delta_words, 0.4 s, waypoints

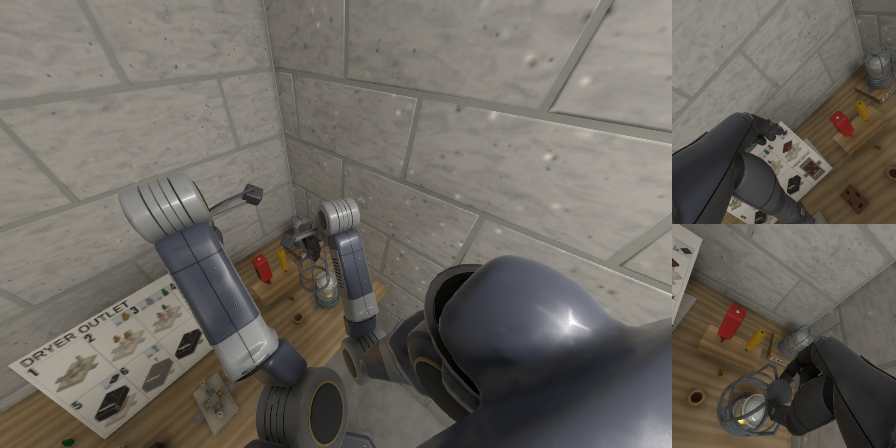R -70 493 425, 0 100 -1, -55 1 83, 15, tips 16 26 124, 15 66 125, 6 45 63, -10 43 56, -22 41 51. L -247 366 305, 0 100 0, 59 0 -81, 96, tips 15 12 123, 21 -106 124, 4 -106 125, -13 -107 122, -28 -104 102. Base. Camera 835, 0 67 74, 100 0 0

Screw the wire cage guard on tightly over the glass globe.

R right 27 down 15 away 39 ccw 40 tipleft 1 close 15t502524492i504476491m500499500r500500500l501499501 L right 2 B500500500
